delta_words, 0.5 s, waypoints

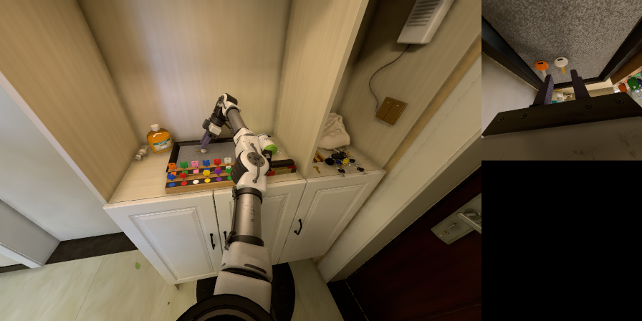R -180 409 656, -57 81 -14, 24 0 -97, 34. Base. Head -12 38. Camera 457, 0 61 79, 100 0 0

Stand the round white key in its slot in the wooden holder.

R left 10 down 7 near 5 cw 1 B500500500 E500500
